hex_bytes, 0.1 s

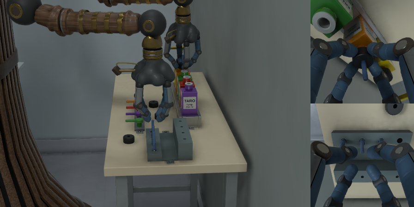R -13 533 1387, -1 100 0, 68 0 73, 30, tips 0 -25 179, 25 0 179, 0 25 179, -25 0 179. L 103 500 1863, 1 98 19, -98 4 -18, 31, tips 0 25 179, 23 -1 176, -2 -25 178, -27 1 180. Base. Camera 656, 0 34 94, 100 1 0

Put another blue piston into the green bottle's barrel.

800800800800800800D838008008008008008008008008008008008008087F68008017F7A59EAF800800800800800800800800800800800800800800800
